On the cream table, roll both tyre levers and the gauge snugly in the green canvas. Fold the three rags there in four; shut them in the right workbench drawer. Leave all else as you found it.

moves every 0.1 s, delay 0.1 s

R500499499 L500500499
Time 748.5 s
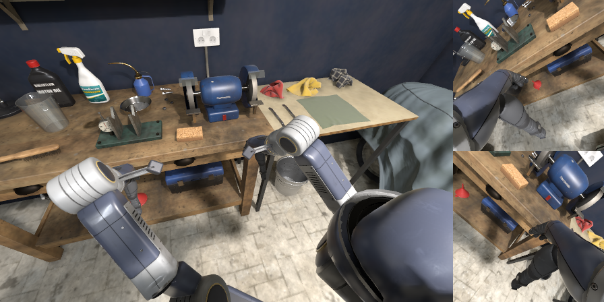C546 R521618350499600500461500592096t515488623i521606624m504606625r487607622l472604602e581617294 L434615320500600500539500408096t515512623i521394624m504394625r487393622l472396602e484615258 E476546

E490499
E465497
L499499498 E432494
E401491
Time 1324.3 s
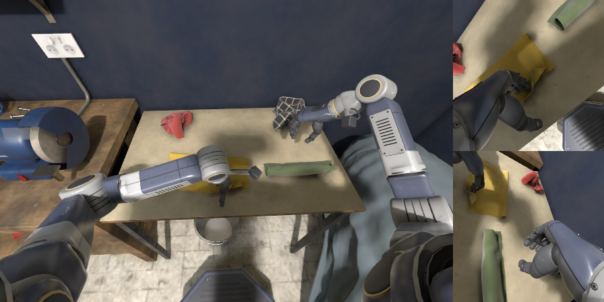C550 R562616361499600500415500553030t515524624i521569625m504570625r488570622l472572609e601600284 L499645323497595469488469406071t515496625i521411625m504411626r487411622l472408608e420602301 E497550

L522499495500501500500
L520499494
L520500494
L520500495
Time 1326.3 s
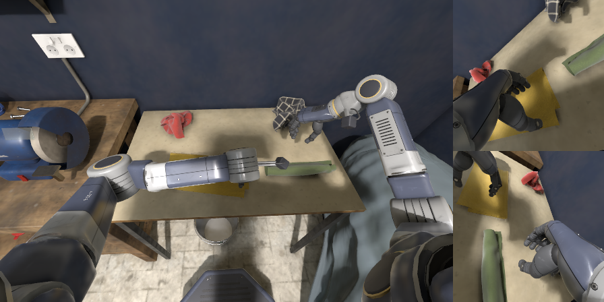C550 R562616361499600500416500553030t515524624i521569625m504570625r488570622l472572609e601600284 L508633336500600500504500400071t515496625i521411625m504411626r487411622l472408608e431595308 E497550

R487505491500496499500 L481500499501512501500t500489500i500512500m500512500r500511500l500512501
R483505490500495500500 L477499499501514501500t500489500i500512500m500512500r500512500l500512500
R483505490500495500500 L478499499501514501500t500490500r500510500l500509500
R485506490500495500500 L479499499501514502500t500492500i500505500m500506500r500505500l500504500e468495490
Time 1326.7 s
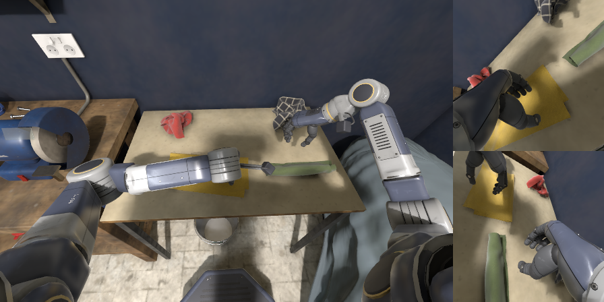C550 R556619357500600500412500547036t515521624i521572625m504572625r488573622l472574609e599602283 L499633336498600501482501402044t515483625i521424625m504424626r487425622l472423609e418595304 E497550

R486506490500495500500 L479500499500515502500t500498500i500504500r500504500l500503500e468493489
R485506489500495500500 L478499500500515501500t500497500e468494486
R485506489500495500500 L478499499501514501500t500495499i500503500m500502499e469495484
R485505490500495500500 L478499499501514501500t500498500i500501500m500501500
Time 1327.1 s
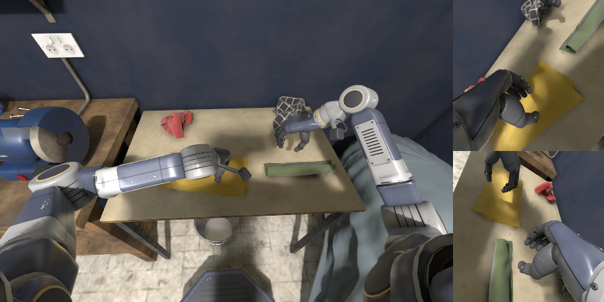C550 R550621354500600500409500541036t515521624i521572625m504572625r488573622l472574609e598605282 L490633337496600503463501407037t515479625i521428625m504428625r487427622l472425609e404592299 E497550

R485505490500495500500 L478499499500514502500
R485506490500495500500 L479500499501514502500
R485506490500495500500 L479500499501515501500
R485506490500495500500e498502500 L478499500500515501500
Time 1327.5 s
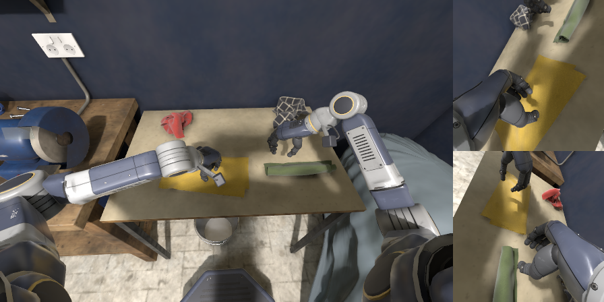C550 R544624350500600500406500534036t515521624i521572625m504572625r488573622l472574609e596608282 L481633337495600505443501418036t515479625i521428625m504428626r487427622l472425609e393589291 E497550

R485506490500495500500 L478499500501514501500
R483507489501496500500 L481502499502514501500e481489482
R480508488502497500500 L483504497502515501500
R480509487503497500500 L483505497503516501500
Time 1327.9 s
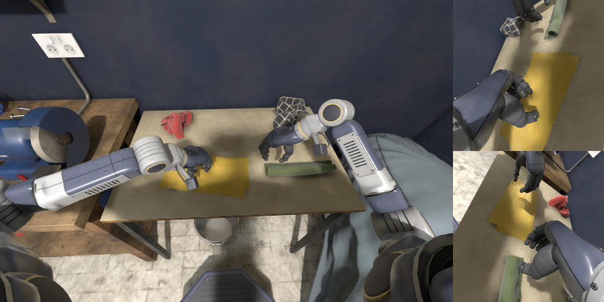C550 R535628345501600502404500527036t515521624i521572625m504572625r488573622l472574609e594610281 L472634337494599509424502435036t515479625i521428625m504428626r487427622l472425609e384585283 E497550

R480510487502497500500 L484506497503516500500
R480509488502497500500 L484506497503515500500
R479509487502497500500 L483505498503515501500
R479509487503498500500 L483505498503516501500
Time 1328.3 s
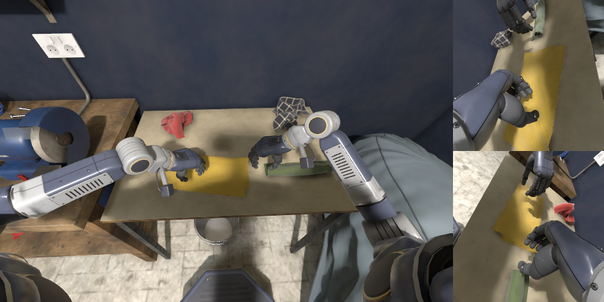C550 R526632340501600505403499523036t515521624i521572625m504572625r488573622l472574609e591615279 L465637336496599515411503454036t515479625i521428625m504428626r487427622l472425609e379582275 E497550

R479509488503497500500 L484505497503516500500
R480509487502497500500 L484505497503516501500
R480509487502497500500 L484505497503516501500e496502490
R480509488503497500500 L484505498503516500500e497503491
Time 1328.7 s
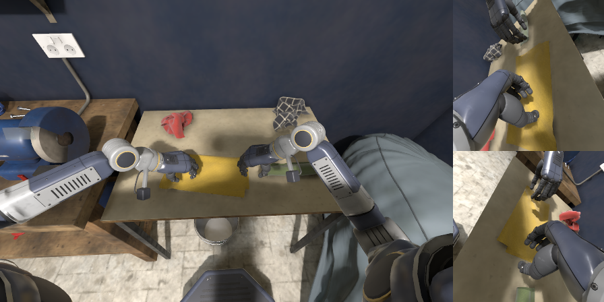C550 R518636336501600508402499519036t515521624i521572625m504572625r488573622l472574609e588619277 L459639336499598519404504474036t515479625i521428625m504428626r487427622l472425609e376582270 E497550

R480509487503497500500 L484505498503516501500e499507492
R480509487502497500500 L484505498503516501500e500510492
R480509487502497500500 L484505497503515501500e501509494
R479510488502498500500e494504499 L484505497503515500500e501507495
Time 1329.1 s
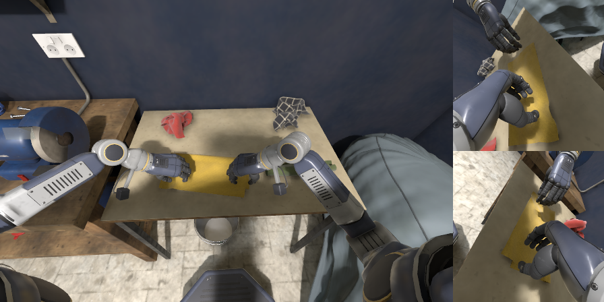C550 R509640331500599512401499515036t515521624i521572625m504572625r488573622l472574609e584622275 L451641335504597523400504497036t515479625i521428625m504428626r487427622l472425609e376585266 E497550

R481509488502498500500 L485504498503515500500
R489505492502498500500 L491502499502509500500
L498501499501503501500
hold
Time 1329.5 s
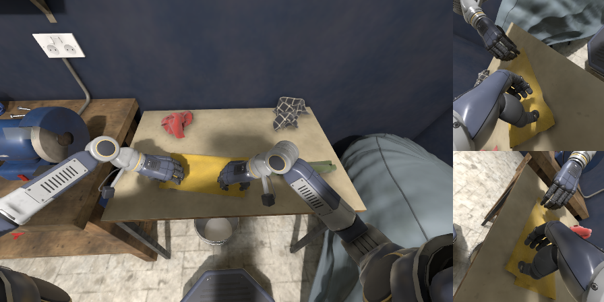C550 R504643328501599514401499512036t515521624i521572625m504573625r488573622l472574609e582623275 L447643335507597525401504512036t515479625i521428625m504428626r487427622l472425609e376587265 E497550

hold
L500499499500500500500
hold
hold
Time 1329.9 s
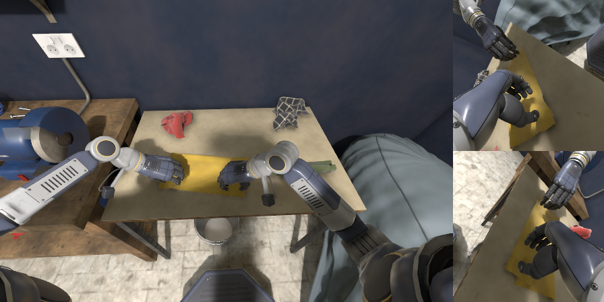C550 R504643328500599514401499512036t515521624i521572625m504573625r488573622l472574609e582623274 L447643335507597525401504512036t515479625i521428625m504428626r487427622l472425609e376587265 E497550

R500504499 L501504499
R500509500 L501509499
R501511500 L501511499500500501500
R501511500 L501510499
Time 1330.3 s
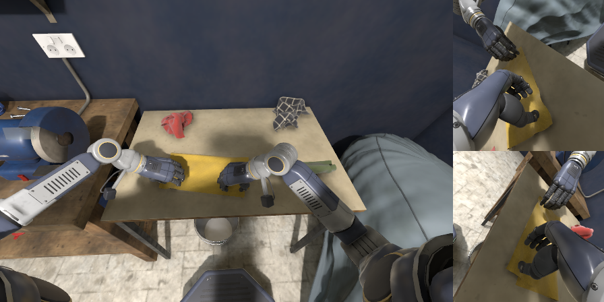C550 R504646328500599514401499512036t515521624i521572625m504573625r488573622l472574609e582624273 L447646335507597525401504512036t515479625i521428625m504428626r487427622l472425609e377589265 E497550

R501511500 L502509498
R500510499 L501509498
R500506499 L500506499
hold
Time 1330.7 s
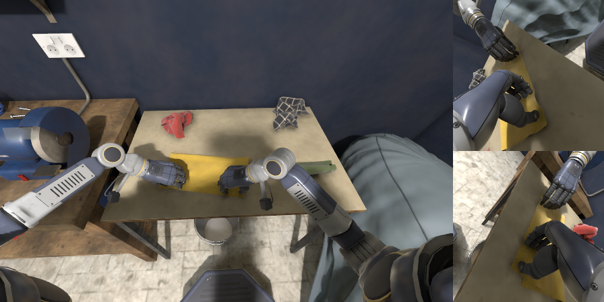C550 R503650328500599514401498513036t515521624i521572625m504573625r488573622l472574609e581625271 L448650335506597525401503512036t515479625i521428625m504428626r487427622l472425609e378591265 E497550

hold
R501500500499500500500t500505500i500496500m500495500r500495500l500495500 Lt500494500i500505500m500506500r500506500l500505500
hold
R501501499500500500500t500505500i500496500m500495500r500495500l500495500 L501501500i500505500m500506500r500506500l500505500
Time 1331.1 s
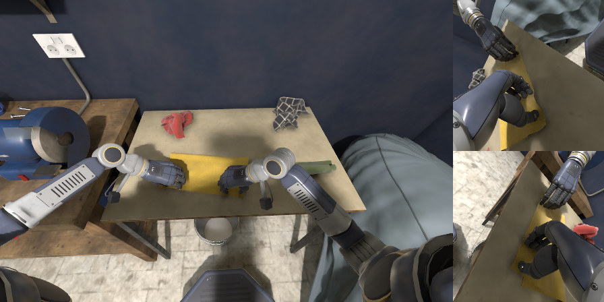C550 R503650328500599514401498513030t515524624i521570625m504568625r488568622l472570609e581625271 L448650335506597525401503512028t514475625i521431626m504433626r487433622l472430609e378591265 E497550

Rt500504500i500496500m500495500r500494500l500495500 Lt501494500i500505500m500506500r500506500l500505500
Rt500504500i500495500m500495500l500495500 Lt501494500i500506500m500506500r500506500l500505500
Rm500495500r500494500l501494500 Lt501494500i500506500m500506500r500506500l500505500
Rt500504500i500494500m500495500r500494500l501494500 Lt500494499i500507499m500506499r500506500l500506500
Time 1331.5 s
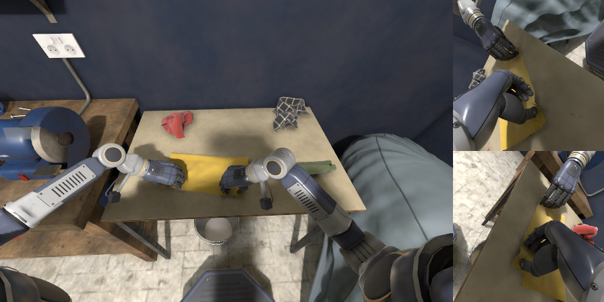C550 R503650328500599514401498513023t515528624i521569626m504563625r488563622l472565609e581625271 L448650335507597525401504512019t515470625i521434626m504439626r487439622l472435609e378591265 E497550

R501501499t500504500i500493499m500495500r500494500l500494500 Lt500494499i500508499m500506499r500506500l500506500
Rt500504500i500492499m500495500r500494500l500495500 Li500503499m500506499r500506500l501506500
Rt500504500i500491499m500495500r500494500l500495500 Lt500496500m500505500r500506499l501506500
Rt500504500m500495500r500494500l500494500 Lt500497500m500505500r500506499l500506500
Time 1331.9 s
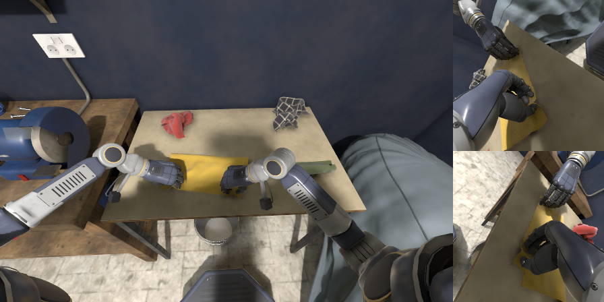C550 R503649328499599514401498513014t515533624i521567627m504556626r488554622l472557609e581625271 L448650335507597525401504512008t515464624i521435626m504446625r487447622l473443609e378591265 E497550

R502501500t500504500i500497499m500495500r500494500l500494500 L499502499t500497500m500505500r500506500l500505500
Rt500504500m500495500r500494499l500494500 Lt500496500m500505500r500505500l500506500
Rt500504500m500495500l500495500 Lt500496500i500502499m500505500l500505500
Rt500505500m500494500 Lt500496500
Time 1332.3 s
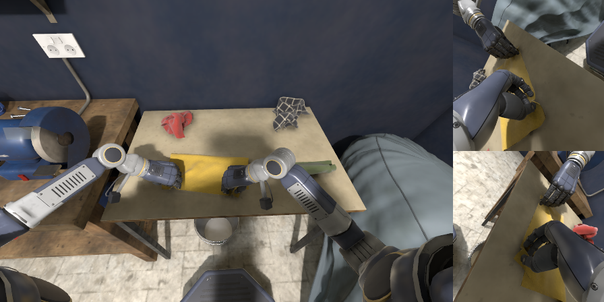C550 R503649328500599514401498513008t515536624i521567626m504552626r488548621l472551610e581625271 L448650335507597525401504512002t515461624i521435626m504452625r487453622l472449610e378591265 E497550

Rt500505500r500499500 Lt500495500
Rt501506500 Lt500495500i501500500
R502501499t501504499i500495499m500497498r500502500l500503500 Lt500494500
Rt501509497i500492498m500495497l500502500 Lr500497500l500499500
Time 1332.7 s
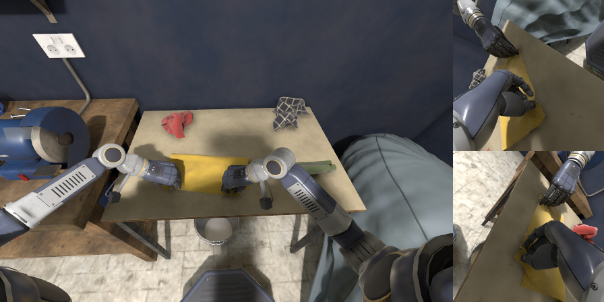C550 R503649328500599514401498513006t514538625i521567626m504550627r488548621l472550609e581625271 L448650335507597525401504512000t515457625i521433626m504452626r487453621l472451609e378591265 E497550

Rt502513496i500490498m500493497r500501500 Lt500494497i500504499m500503498l500497500
Rt501513495i500490497 Lt501488496i500509499m501504498r500499500l500499500
Ri500491498 Lt501488495i500510498m501505497
Rt500509497
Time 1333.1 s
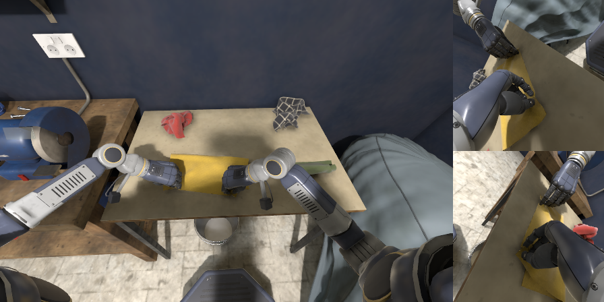C550 R503649328500599514401498513000t517546623i521564626m503550627r488549621l472551610e581625271 L448650335507597525401504512000t517450623i521435626m504453625r487451621l472449609e378591265 E497550

hold
R502501500 Lt499494498m500503499
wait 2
R502502500i499492498l500499500
hold
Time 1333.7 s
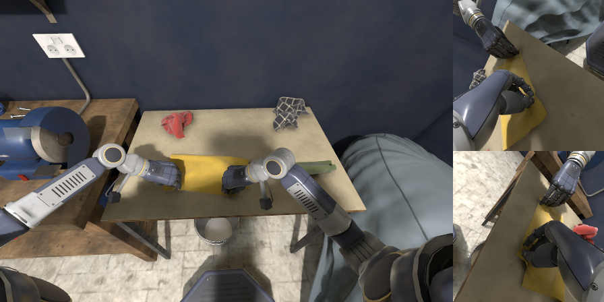C550 R503650328499599514401498512000t517547623i521564626m503550627r488549621l472550610e581625271 L448650335507597525401504512000t516449623i521435626m504454625r487451621l472450609e378591265 E497550

hold
R503501500
hold
hold
R502502500
hold
hold
R502501500
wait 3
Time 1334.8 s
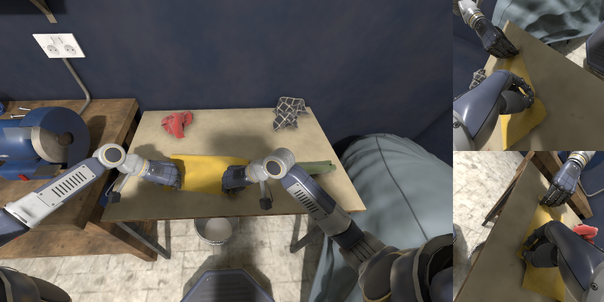C550 R503650328500599514401498512000t517547623i521564626m503549627r488549621l472550610e581625271 L448650335507597525401504512000t516449623i522435626m504454625r487451621l472450609e378591265 E497550

R503502500
hold
hold
hold
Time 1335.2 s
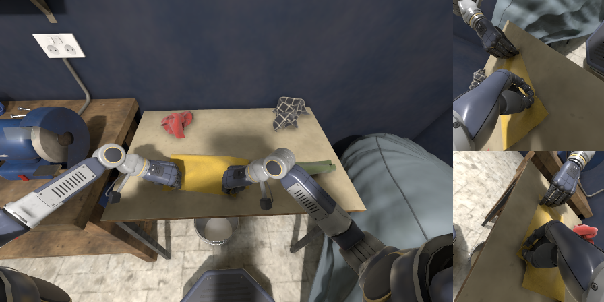C550 R503650328499599514401498512000t517547623i521564626m503549627r488549621l472550610e581625271 L448650335507597525401504512000t516449623i522435626m504454625r487451621l472450609e378591265 E497550

R502501500 L499502500
R503498502t499511495i500489497m502492496 L498499501500501501500t500490495i499511497m500504498
R504495503t500515493i500487496m502491495 L498496502t501485493i499513496m501505497
R503493503t500516493i500489496 L500493503501501501500
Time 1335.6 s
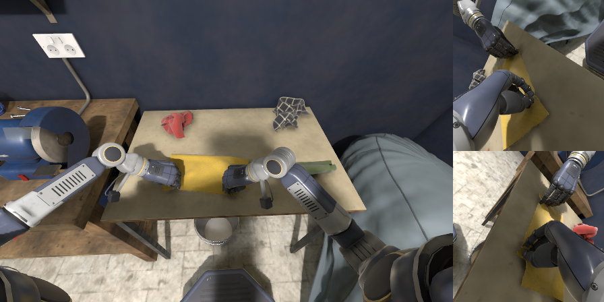C550 R504649329500599514401498513000t518547623i521561625m504549627r488549621l472550610e581625272 L448649335507597525401504513000t516448622i521436626m504456624r487451621l472450609e378591265 E497550

R502491502501500499500t499510496i499492498m500493496 L500490503
R502488504t498504498i499495498m500494496 L500487504
R501486507r500499500 L501485506
R501485508t498505498 L501485507
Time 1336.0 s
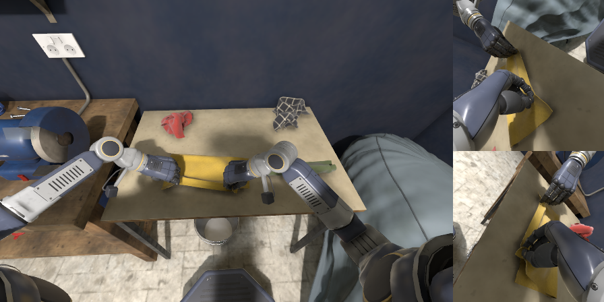C550 R504644331501599514401499513000t518546623i521561625m504549627r488549621l472550610e582622276 L448644338506596526401503513000t517447622i521436626m505456624r487451621l472450609e378588267 E497550

R502484508m500495497 L501485507
R501484508 L501485507e500489510
R501486507 L500485506
R501491504 L500490503
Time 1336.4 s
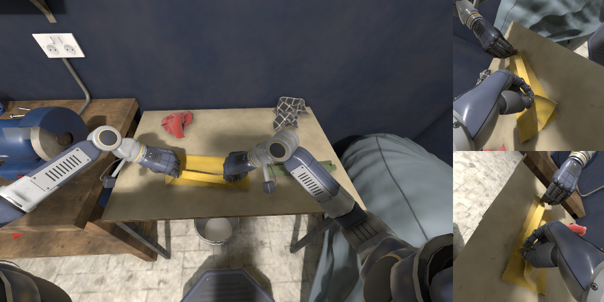C550 R505637335501599514401499513000t518547623i521561625m503549626r488548621l472550610e583618282 L448638341506596525401503513000t517447622i521436626m505456624r487451621l472450609e378584270 E497550

hold
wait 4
L501500499
hold
hold
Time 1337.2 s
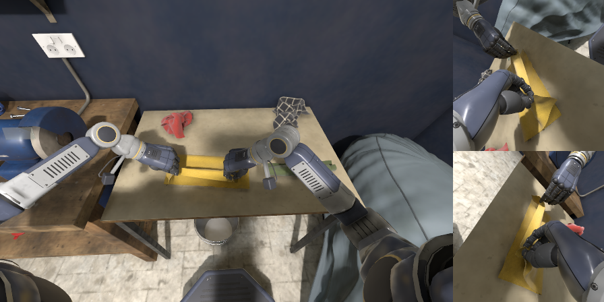C550 R505637335501599514401499513000t518547623i521561625m503549626r488548621l472550610e583618283 L448637341506596526401503513000t517447622i522436626m505456624r487451621l472450609e378584271 E497550

hold
hold
hold
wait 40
R504492512500499500500 L505490511498499501500
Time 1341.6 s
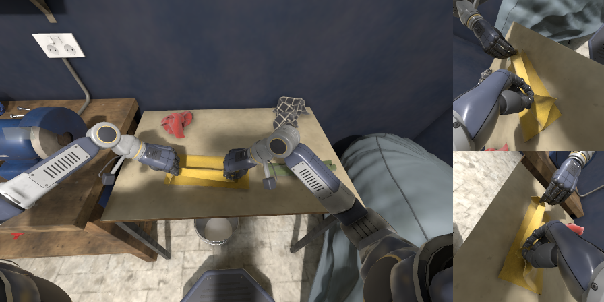C550 R505637335501599514401499513000t518547623i521561625m503549626r488548621l472550610e583618283 L448637341506596526401503513000t517447622i522436626m505457624r487451621l472450609e378584271 E497550

R507483525500498501500 L508481523497498501500
R509480531499498501500 L510478528496497500500
R509480531499498501500t499507497i500494498m501494497 L510479528496497500500e514485530
R508480529500498501500t499509496i500492498 L510478526496498500500e516484530
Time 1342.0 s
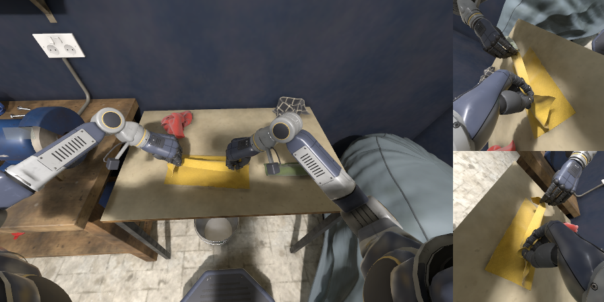C550 R508629348500599513400498510000t518547623i521561625m503549626r488548621l472550610e583610292 L452629352505598520400503509000t517447622i522436626m505457624r487451621l472450609e383579283 E497550

R507480529501498500500t499511495i500491497m501493496 L509479527497498500500e517486527
R506482533t499513494i500490497 L506482531e521488529
R504485537t499511496i499492498 L504485536e525489530
R503487539t499513495i499491497 L503487539e528490529
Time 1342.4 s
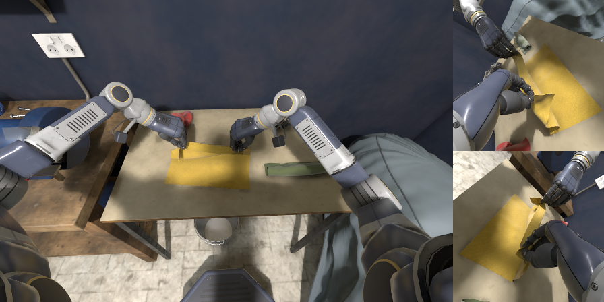C550 R511622361500599514400498508000t518547622i521561625m503548626r488548621l472550610e581600302 L454621364505598517400503508000t517447622i522436626m505457624r487451621l472450609e391573295 E497550

R502488537t500515494i499489497m501493497 L502489537
R502493528t500516493i500489496 L502493528
R502499518 L502499519
R501502514501500501500t499512494i499490496m502495497 L501501514
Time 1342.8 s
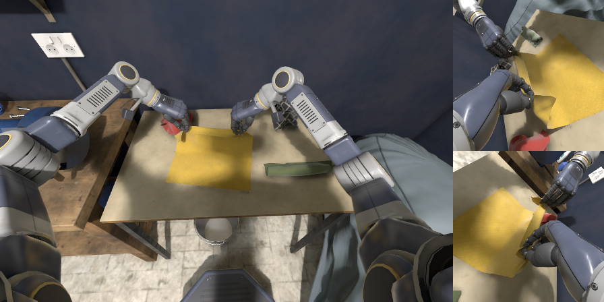C550 R512619376500599513400499508000t518548623i521562626m503546625r488548621l472550610e576593308 L456618379505598517400504508000t517446622i522436626m505457624r487451621l472450609e402570304 E497550

R501502512t498506497i499493498m502498498 L501502511
R501505500t498504498i499494498 L500504500
R499507487e506506495 L500507487
R499507480 L499507480
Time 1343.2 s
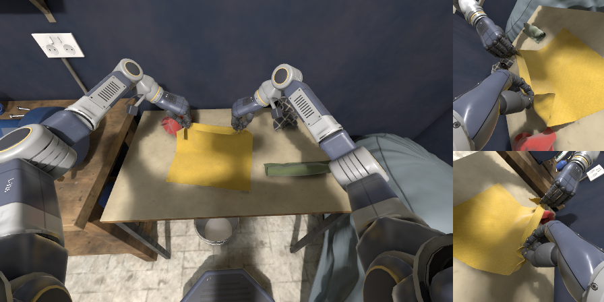C550 R512621376499599514400498507000t519548622i521562625m504547625r488548621l472550610e576594308 L456620380505598517400503508000t517446622i522436626m505457623r487451621l472450609e403572304 E497550

R499506480m500497499 L499507479e485503490
R499508480 L499508480e486504489
R500509481 L499508481
R500512479 L499511479
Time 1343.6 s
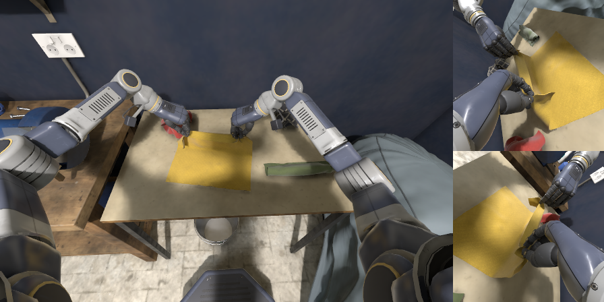C550 R511624369499599514400498508000t519548623i521562625m504546626r488548621l472550610e579600303 L455623373505598518400503508000t517446622i522436626m505457623r487451621l472450609e396574299 E497550

R499514477 L499514477
R499515476 L499516475
R499516475 L498516475e488508485
R499517475499500499500 L499516476
